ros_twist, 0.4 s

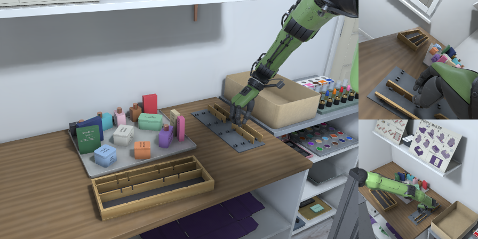R -39 -595 60, 0 0 -100, 99 12 0, 11, tips 15 34 124, 23 60 125, 6 60 125, -10 40 66. Base. Camera 605 319 662, -34 -81 -48, -93 38 2

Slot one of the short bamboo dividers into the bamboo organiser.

twist: {linear: {x: 0.000, y: 0.001, z: -0.071}, angular: {x: -0.01, y: 0.00, z: 0.00}}
gripper: {position: 0.011}
thumb: {thumb_x: 0.000, thumb_y: 0.000, thumb_z: 0.000}
index: {index_x: 0.000, index_y: 0.000, index_z: 0.000}
middle: {middle_x: 0.000, middle_y: 0.000, middle_z: 0.000}
ring: {ring_x: 0.000, ring_y: 0.000, ring_z: 0.000}
cmd_vel: {linear: {x: 0.000, y: 0.000}, angular: {z: 0.000}}
